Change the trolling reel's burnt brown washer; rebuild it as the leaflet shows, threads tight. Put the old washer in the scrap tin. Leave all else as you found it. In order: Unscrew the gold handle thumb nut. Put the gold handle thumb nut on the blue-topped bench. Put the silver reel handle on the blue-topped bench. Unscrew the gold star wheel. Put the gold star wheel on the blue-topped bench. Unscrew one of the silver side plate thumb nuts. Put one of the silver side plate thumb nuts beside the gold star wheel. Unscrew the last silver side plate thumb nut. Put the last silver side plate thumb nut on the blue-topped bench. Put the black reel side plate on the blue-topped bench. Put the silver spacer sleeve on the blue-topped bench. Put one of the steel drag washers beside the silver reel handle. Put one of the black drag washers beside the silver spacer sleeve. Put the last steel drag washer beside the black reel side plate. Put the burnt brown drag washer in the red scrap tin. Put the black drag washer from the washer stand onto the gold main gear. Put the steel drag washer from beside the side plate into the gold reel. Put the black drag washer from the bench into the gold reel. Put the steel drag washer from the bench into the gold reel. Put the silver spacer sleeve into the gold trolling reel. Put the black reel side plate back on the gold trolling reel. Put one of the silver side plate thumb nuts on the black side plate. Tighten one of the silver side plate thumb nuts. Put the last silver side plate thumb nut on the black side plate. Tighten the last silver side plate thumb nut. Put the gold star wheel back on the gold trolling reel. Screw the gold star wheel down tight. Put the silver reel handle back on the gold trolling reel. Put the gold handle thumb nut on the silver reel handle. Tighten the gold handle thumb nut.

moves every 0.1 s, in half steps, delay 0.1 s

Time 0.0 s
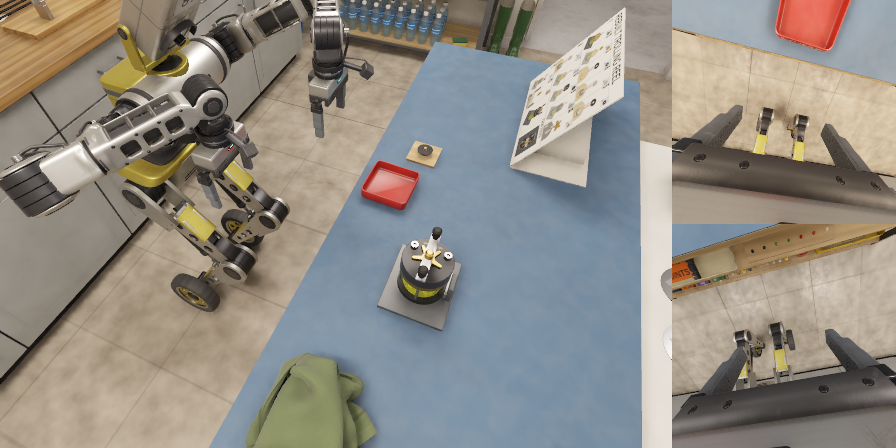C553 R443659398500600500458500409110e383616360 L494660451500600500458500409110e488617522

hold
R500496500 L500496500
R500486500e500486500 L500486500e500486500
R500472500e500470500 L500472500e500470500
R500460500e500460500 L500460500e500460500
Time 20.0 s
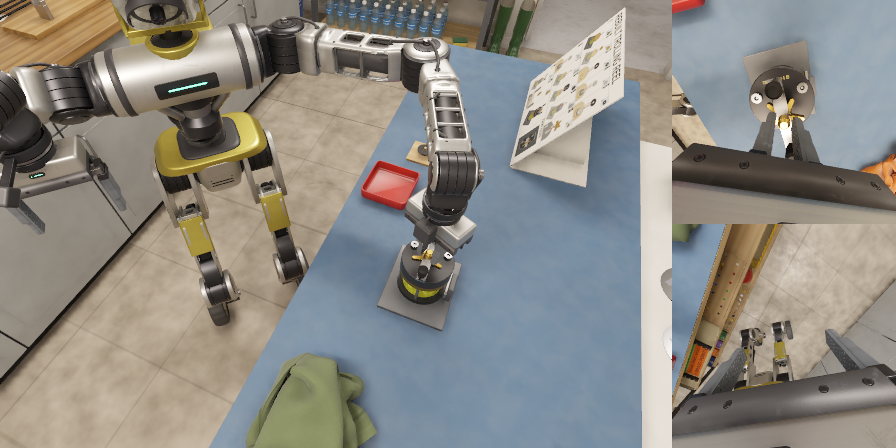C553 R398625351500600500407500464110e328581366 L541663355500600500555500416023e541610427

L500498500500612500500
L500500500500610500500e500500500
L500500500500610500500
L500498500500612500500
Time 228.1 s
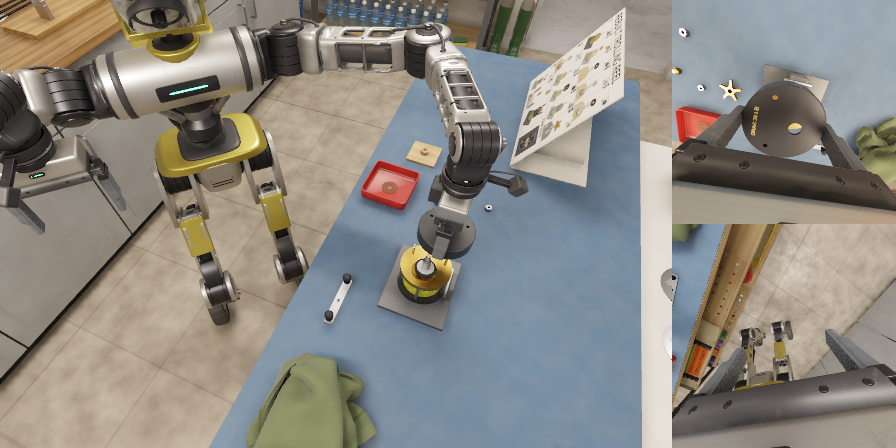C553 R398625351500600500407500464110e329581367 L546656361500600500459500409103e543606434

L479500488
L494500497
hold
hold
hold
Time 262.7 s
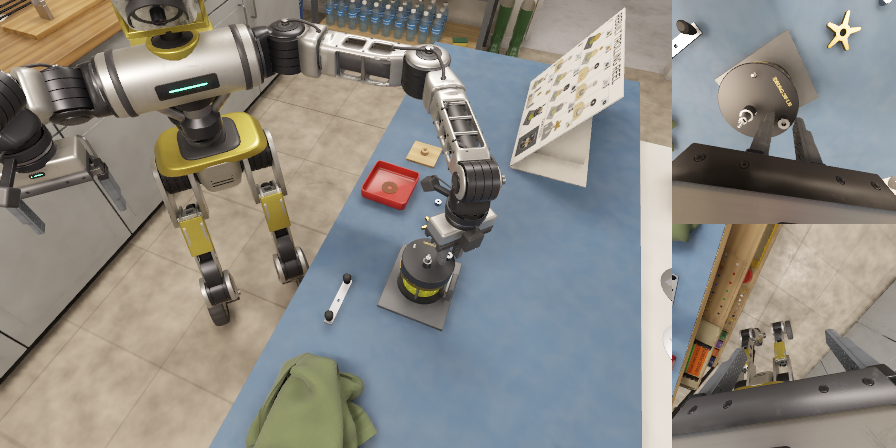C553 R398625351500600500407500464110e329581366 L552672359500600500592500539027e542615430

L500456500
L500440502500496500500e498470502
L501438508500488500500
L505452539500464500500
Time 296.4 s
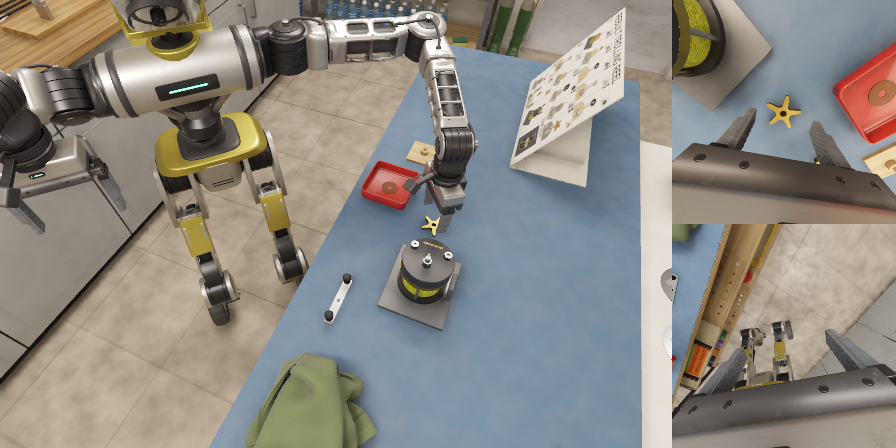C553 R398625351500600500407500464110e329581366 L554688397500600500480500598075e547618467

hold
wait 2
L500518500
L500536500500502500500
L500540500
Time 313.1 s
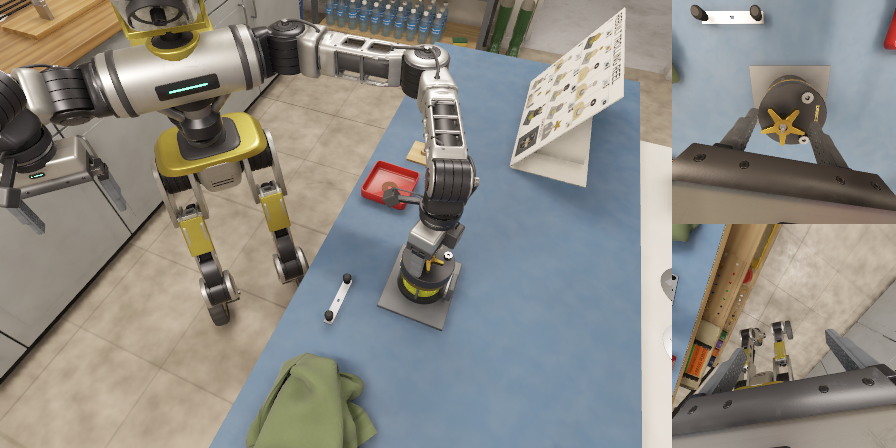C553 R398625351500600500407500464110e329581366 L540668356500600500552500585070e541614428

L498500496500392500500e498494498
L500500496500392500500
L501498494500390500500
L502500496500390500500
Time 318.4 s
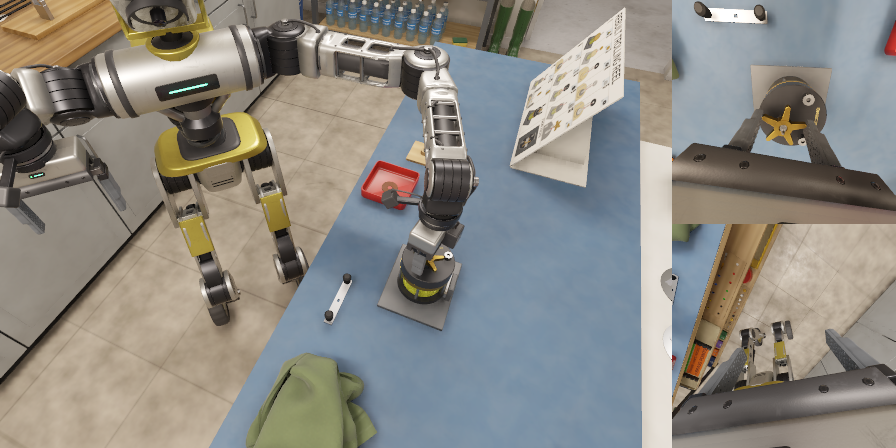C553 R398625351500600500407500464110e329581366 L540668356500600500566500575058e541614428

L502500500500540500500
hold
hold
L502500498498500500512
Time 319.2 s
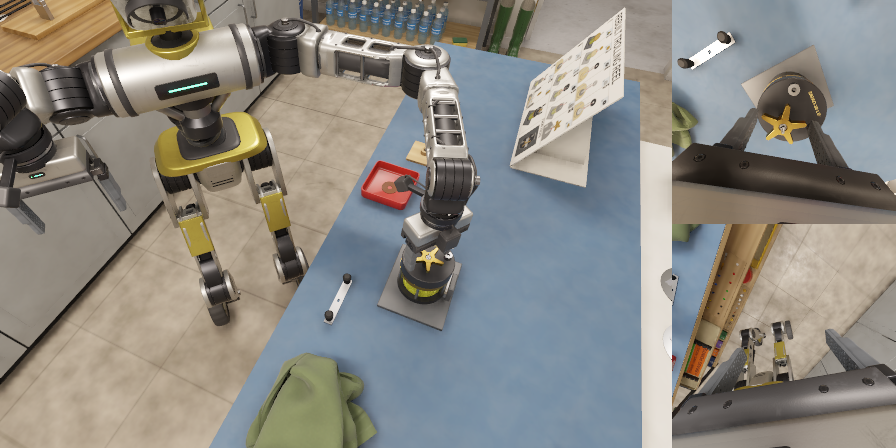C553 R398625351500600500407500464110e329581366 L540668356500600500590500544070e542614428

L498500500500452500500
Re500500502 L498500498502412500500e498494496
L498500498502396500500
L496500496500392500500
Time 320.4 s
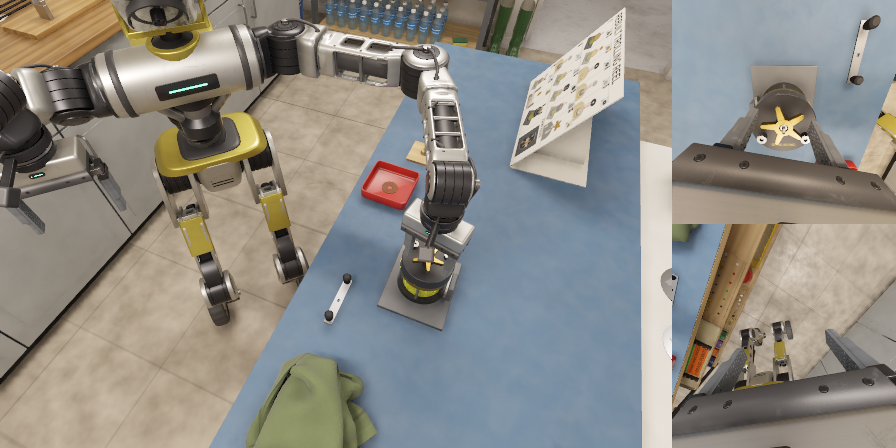C553 R398625351500600500407500464110e329581366 L540668354500600500415500552070e541613426

L504502498500392500500e498494496
L504500500500392500500
L506498503500390500500
L504500502500390500500
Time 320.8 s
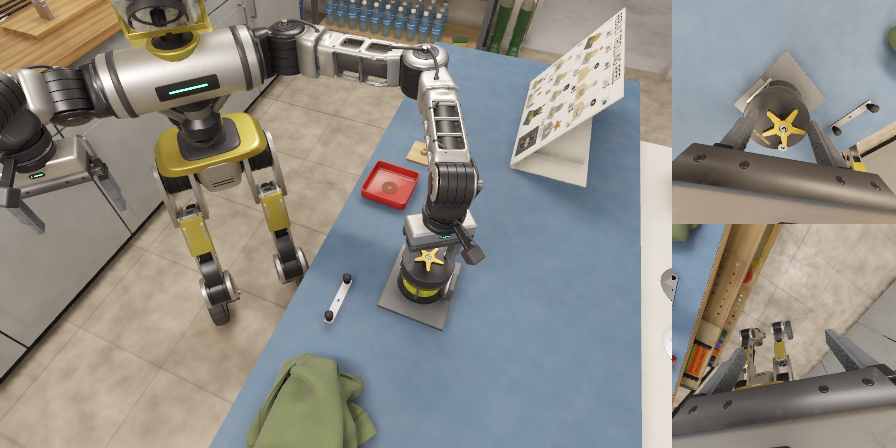C553 R398625351500600500407500464110e329581366 L541668354500600500404500472070e540613426

L504500502500392500500
L504500504500392500500e502496504
L502500504500390500500
L500500504500390500500
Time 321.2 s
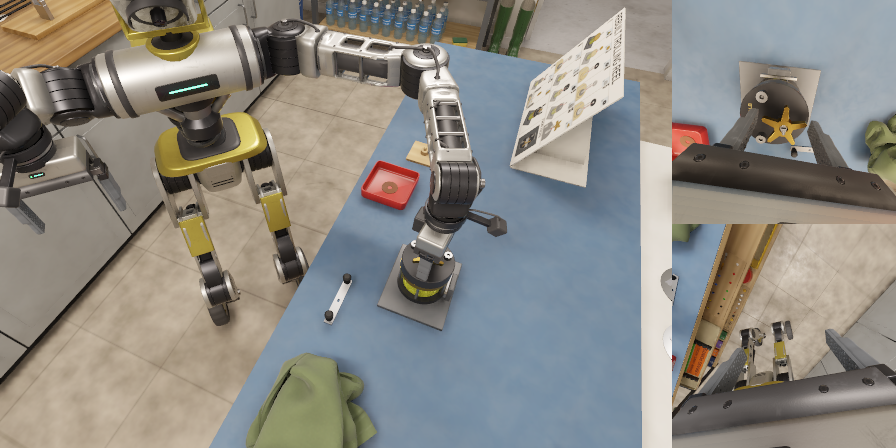C553 R398625351500600500407500464110e329581366 L542668355500600500457500410070e541613427

L500500504500392500500e502498504
L500500504500392500500
L498500504500392500500
L498500504500398500500e501494506
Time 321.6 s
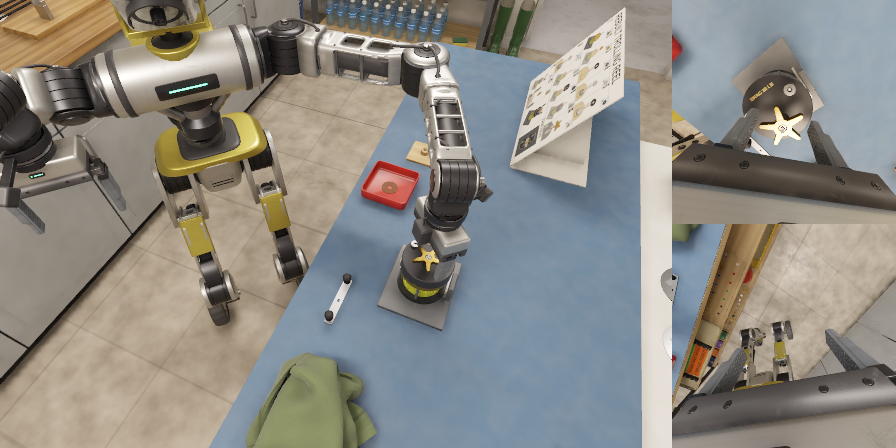C553 R398625351500600500407500464110e329581366 L542668355500600500538500408070e541612427

L500500502500436500500
hold
hold
hold
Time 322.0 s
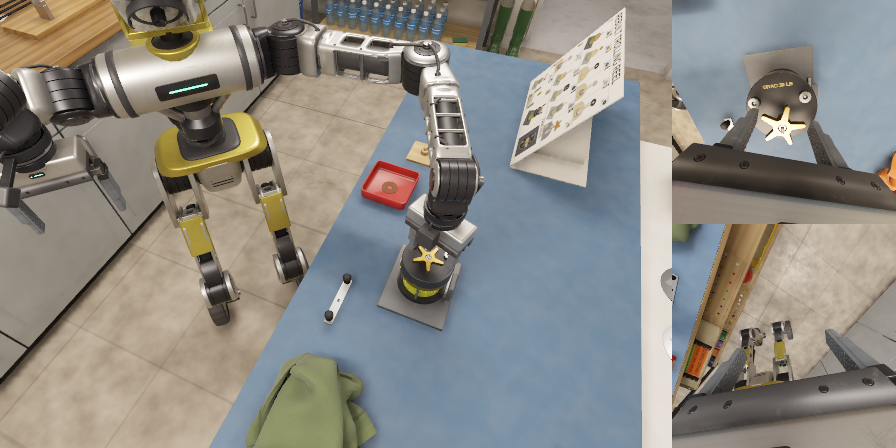C553 R398625351500600500407500464110e329581366 L542668356500600500570500429070e541612428

L498500500500500500477
hold
hold
L500500500
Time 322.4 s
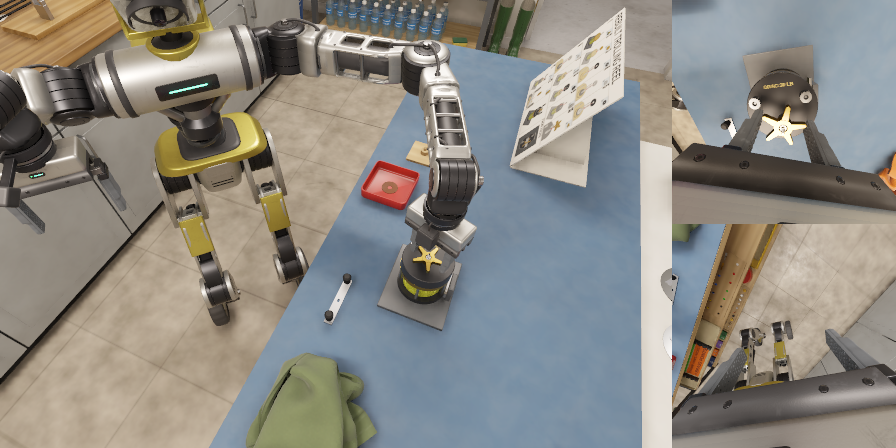C553 R398625351500600500407500464110e329581366 L542668356500600500570500429057e541612428

L502500498498524500500
L502500498498564500500
L502500496500590500500
L502500496500598500500
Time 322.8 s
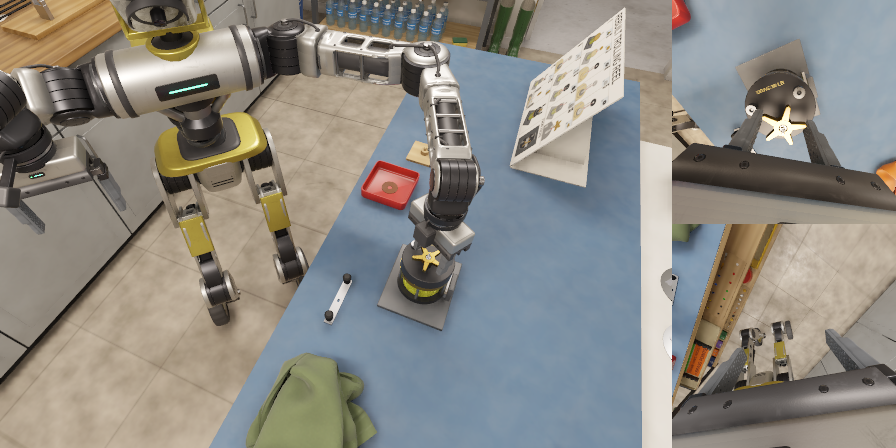C553 R398625351500600500407500464110e329581366 L542668356500600500544500410057e541612428

L500500496498600500500e500498500
L500500496498600500500
L500500496498600500500
L498500496498600500500
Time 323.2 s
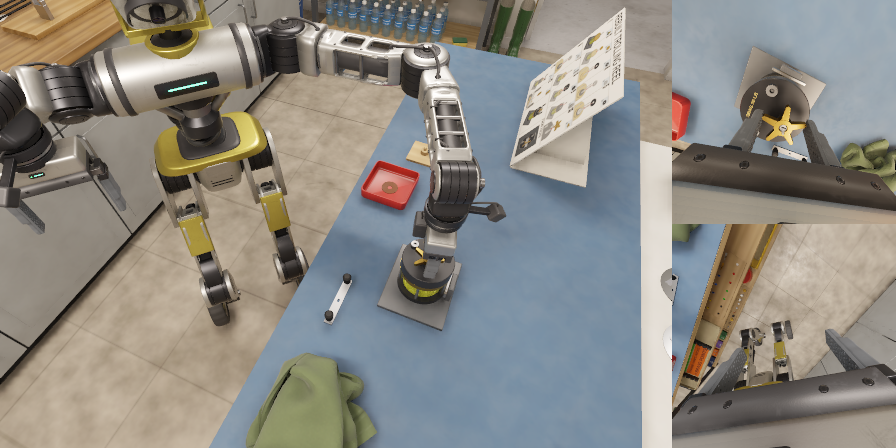C553 R398625351500600500407500464110e328580366 L542668355500600500470500405057e541612427

L498500496498600500500e498496496
L498500498500600500500
L498500498500600500500
L498500500500600502500
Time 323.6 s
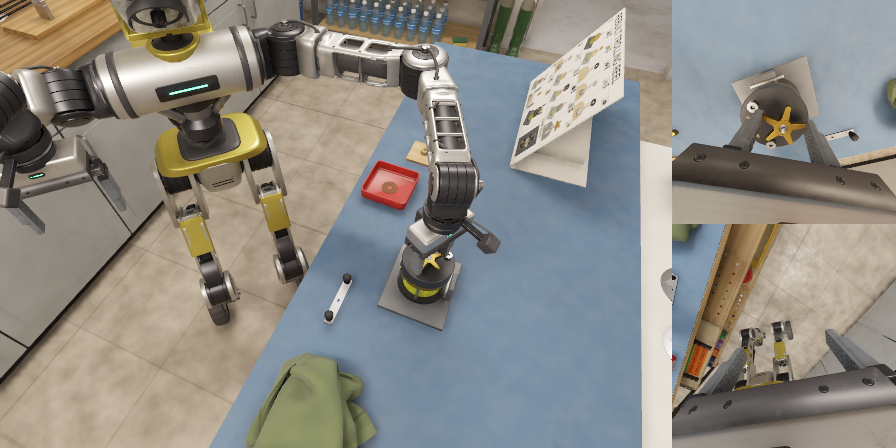C553 R398625351500600500407500464110e329581367 L541668354500600500408500461057e540613426

L498500500500600500500
L498500500500600500500e500496500
L498500502500600502500
L498500502500600502500
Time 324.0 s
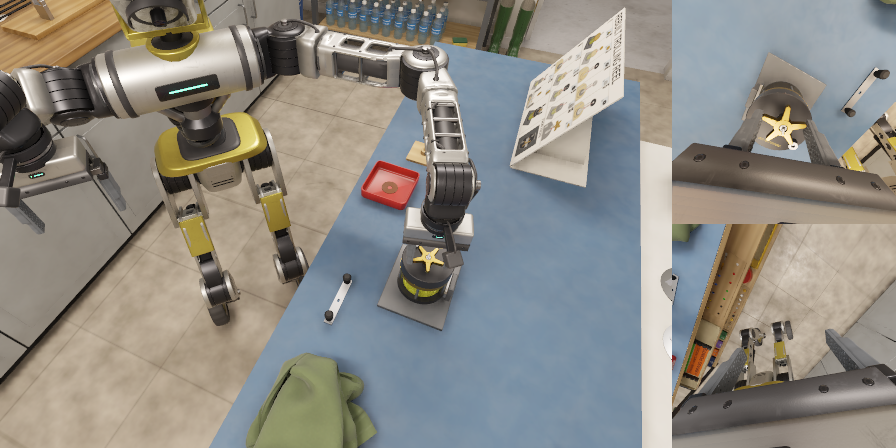C553 R398625351500600500407500464110e329581366 L540668354500600500404500527057e540613426

L498500502500600500500
L498500502500600500500e502500504
Re500502498 L500500504500600500500
L500500504500600500500e502498504
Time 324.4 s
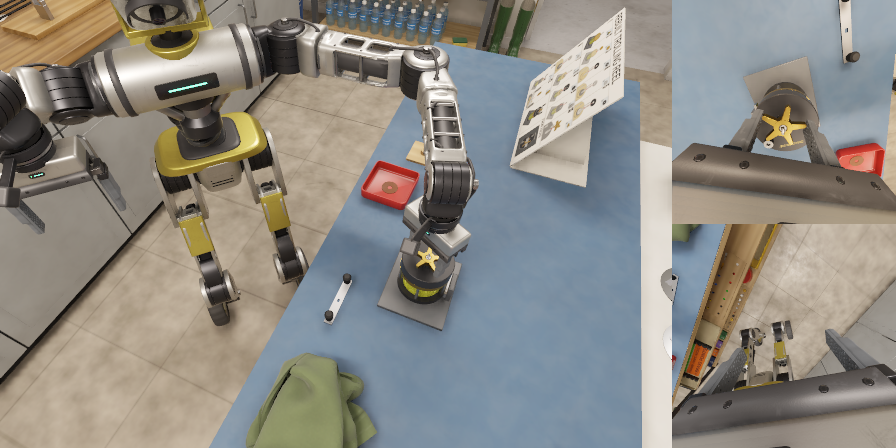C553 R398625351500600500407500464110e329581366 L540668354500600500450500586057e541614427

L502500504502590500500
L502500502500572500500
L502500502500554500500
L502500500500542500500
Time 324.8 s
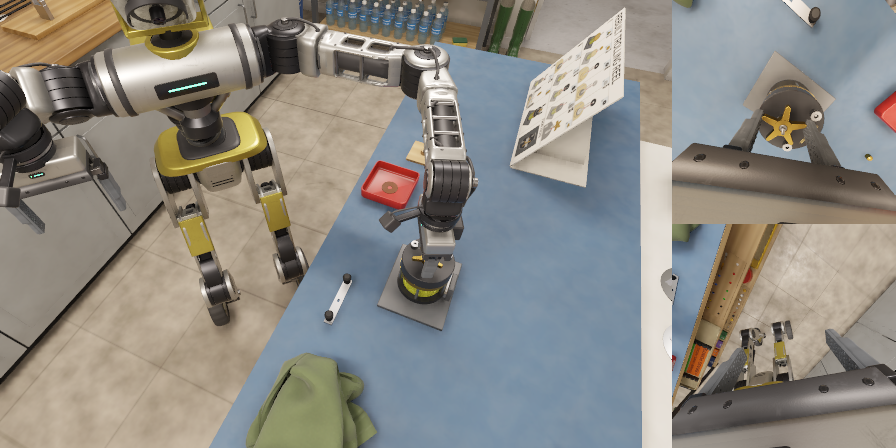C553 R398625351500600500407500464110e328581366 L539668355500600500508500600057e541614427

L502500500500528500500
L500500500500514500500
hold
hold
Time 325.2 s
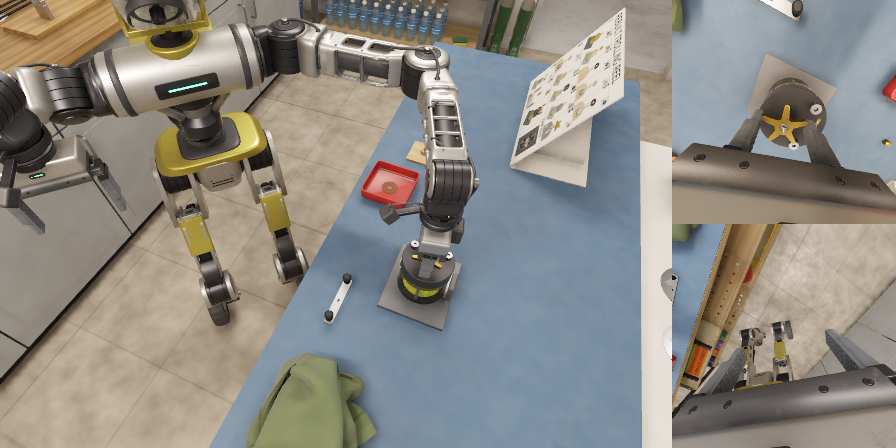C553 R398625351500600500407500464110e328581366 L540668355500600499523501597057e541614428

hold
hold
L498500502502504500518
hold
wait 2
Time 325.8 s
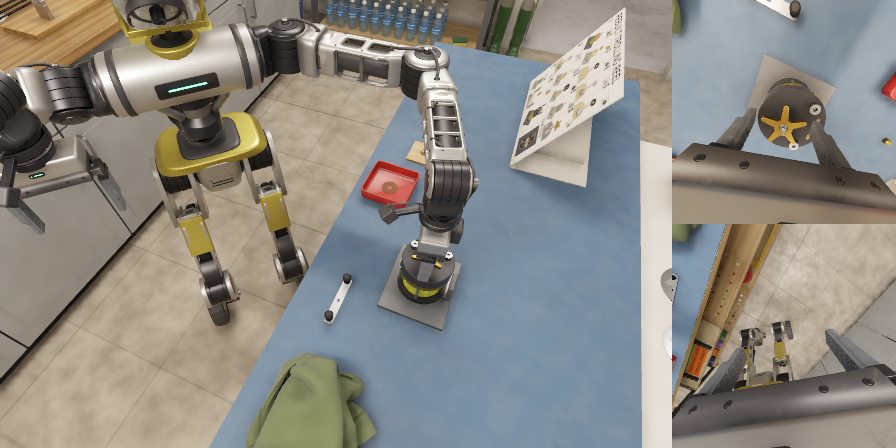C553 R398625351500600500407500464110e328581366 L540668355500600500525500597075e541614427

L500488500
L500468500
L492452499500492500460
L476448496500476500460e495472493
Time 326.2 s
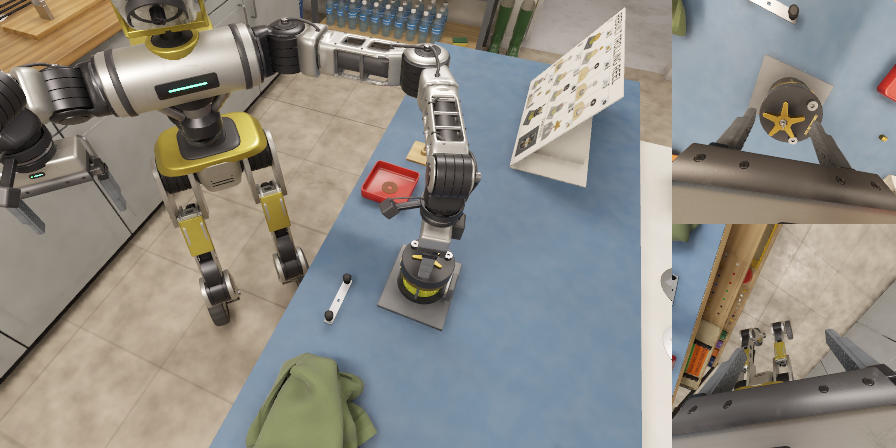C553 R398625351500600500407500464110e328581366 L539663355500600500524500597073e541613427

L451460492500462500473
L422480491500452500500
L405496489500448500500
L399502487500446500500
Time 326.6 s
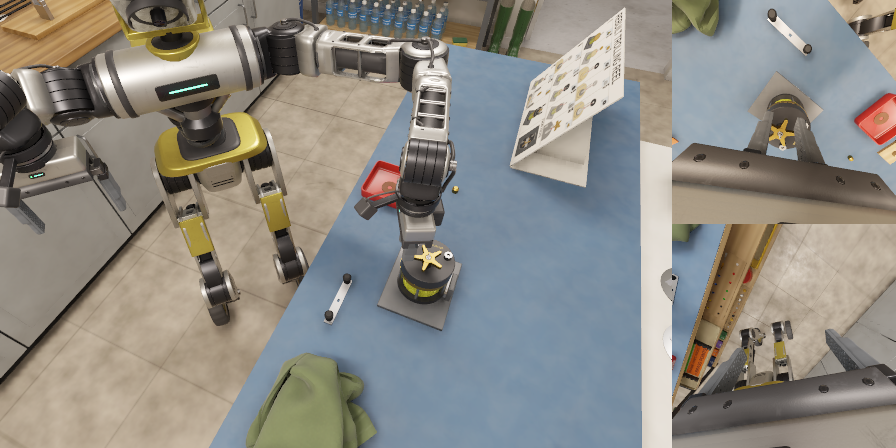C553 R398625351500600500407500464110e329581366 L526656354500600500494500600031e540609425

L401512485500442500500e479496464
L407526488500436500500e477502462
L421546491500432500500e479510466
L438570492500430502500
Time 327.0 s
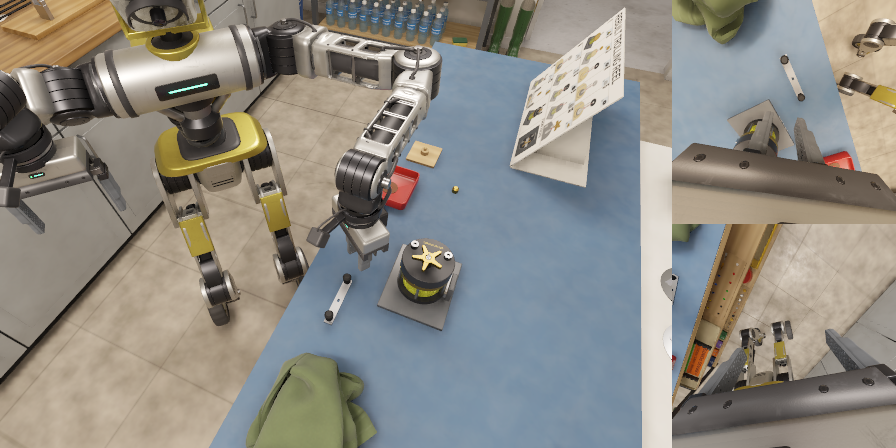C553 R398625351500600500407500464110e329581366 L503662351501600500444501583031e534609415

L460584494500432502500
L480592498500440502500
L492582499500452500500
L498562500500466500500
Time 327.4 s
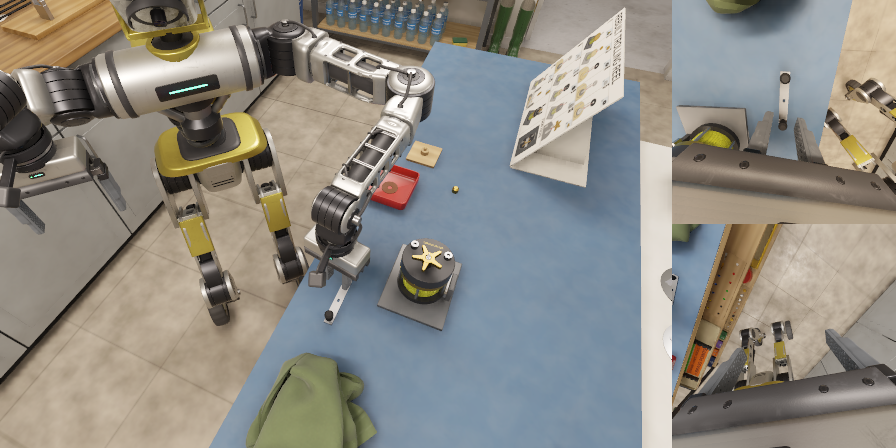C553 R398625351500600500407500464110e329581366 L497680350500600500415500553031e532616413

L500536500500480500500
L502514500500492500500
hold
L500500500
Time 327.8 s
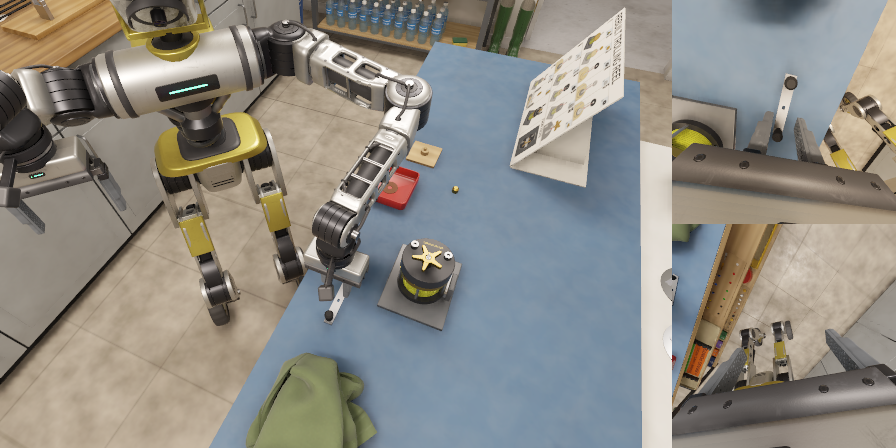C553 R398625351500600500407500464110e329581366 L497686350500600500409500542031e532620412

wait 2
L500520500
L502540500e498514500
L502548500e496516498
L500546500e496514498
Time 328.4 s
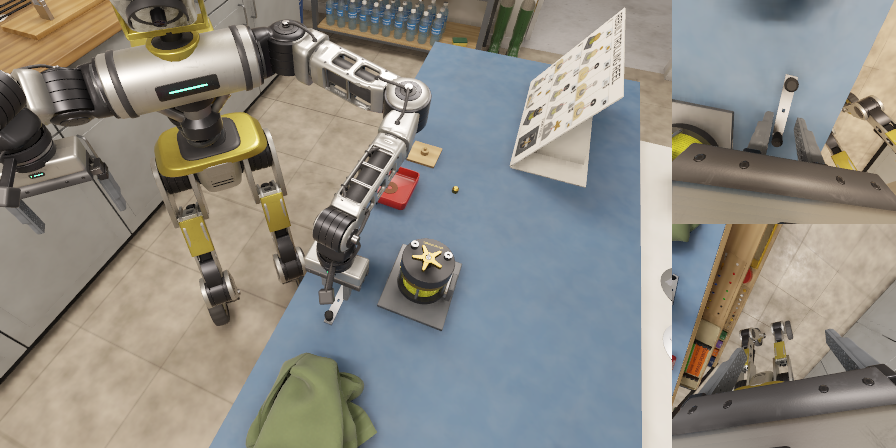C553 R398625351500600500407500464110e329581366 L497691350500600500409500542031e531622412

L500536500e496516498
L500520500
L500508500
hold
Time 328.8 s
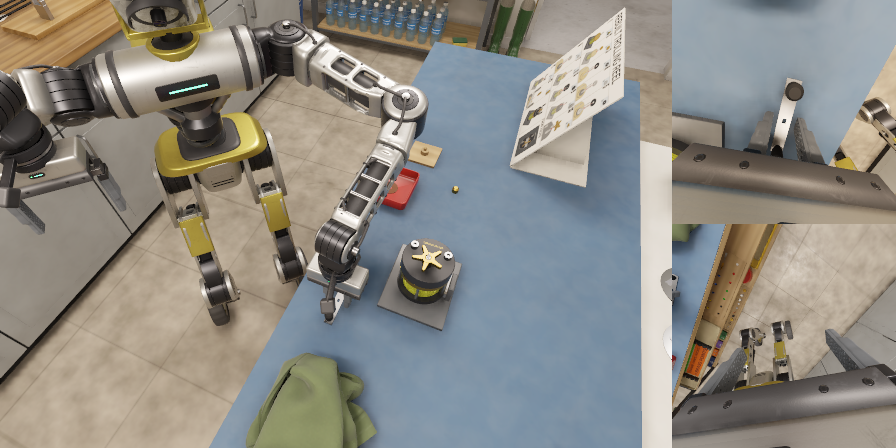C553 R398625351500600500407500464110e329581366 L497699350500600500409500542031e531625411

hold
L500500500500498500481
hold
hold
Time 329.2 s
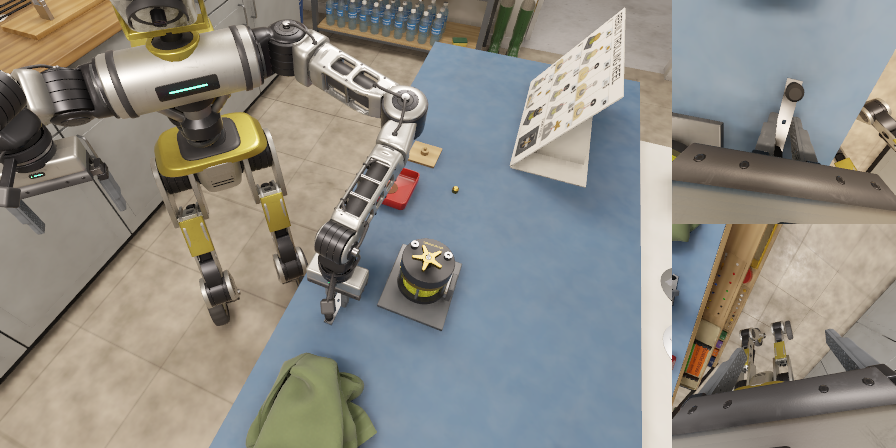C553 R398625351500600500407500464110e329581366 L497699350500600500409500541018e531625411

hold
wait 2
L500478500
L500452500
L500426500
